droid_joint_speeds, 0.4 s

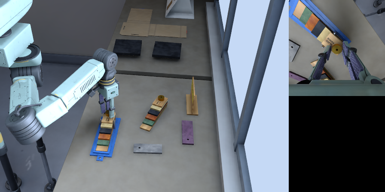R joints 69 95 -70 133 -72 100 -161, 558 -10 77, 0 0 -100, -74 68 0, 34. Torso joints 562. Base. Camera 885 -1007 971, -14 77 -62, 98 19 2

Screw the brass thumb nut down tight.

[0.05, 0.14, -0.06, 0.00, 0.05, -0.14, 1.04, 0.87, 0.000, 0.000, 0.000, 0.000]
